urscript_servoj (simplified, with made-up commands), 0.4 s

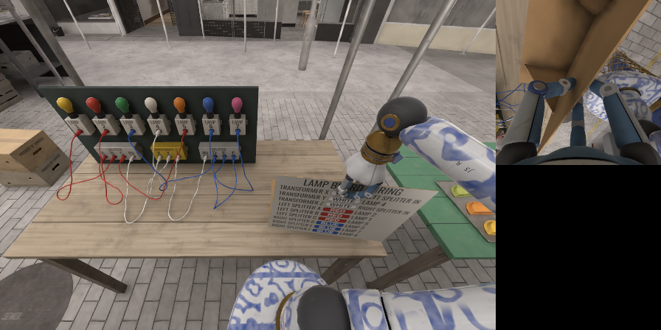R joints 98 59 122 116 132 -99 42, 338 -136 330, 1 1 -100, -98 18 -1, 0, tips 0 -11 144, 6 1 145, -4 1 146. Torso joints 570. Base. Head 0 46. Camera 21 150 775, 70 0 -72, 0 -100 0
servoj([1.7076, 1.0226, 2.1265, 2.0318, 2.3125, -1.7288, 0.7359])
rq_move(255)
set_thumb([0.000, -0.011, 0.144])
set_index([0.006, 0.001, 0.145])
set_middle([-0.004, 0.001, 0.146])
set_torso([0.570])
set_base([0.000, 0.000, 0.0000])
set_head([-0.0005, 0.8007])

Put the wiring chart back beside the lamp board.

servoj([1.6694, 0.9568, 2.2857, 2.1880, 2.4782, -1.6608, 0.8744])
rq_move(199)
set_thumb([0.000, 0.009, 0.130])
set_index([-0.026, -0.015, 0.116])
set_middle([0.027, -0.016, 0.115])
set_torso([0.568])
set_base([0.000, 0.000, -0.0001])
set_head([-0.0027, 0.8003])
